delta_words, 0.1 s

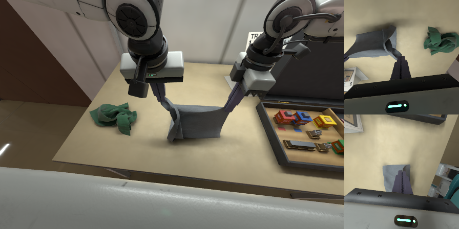R 204 322 261, -1 100 -1, -10 -1 -100, 2. L -37 281 274, 2 95 31, -100 3 -2, 2. Base. Head 6 54. Camera 1268, 0 81 58, 100 0 0

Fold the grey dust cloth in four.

R right 2 down 16 away 11 tipaway 0 close 2 L right 1 down 18 away 9 tipaway 1 cw 5 tipleft 2 close 2 B500500500
